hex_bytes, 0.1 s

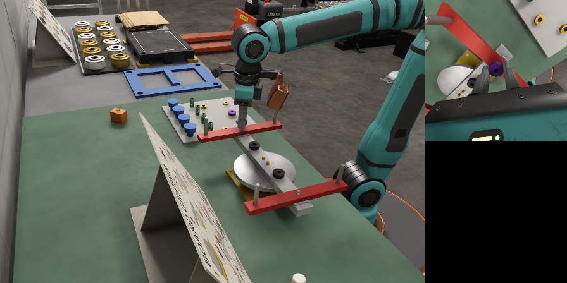R 106 516 915, 0 100 0, 17 0 99, 28. Base. Camera 632, 2 54 84, 100 -4 0

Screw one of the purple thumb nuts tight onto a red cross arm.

8067F7823800800800D23800800800
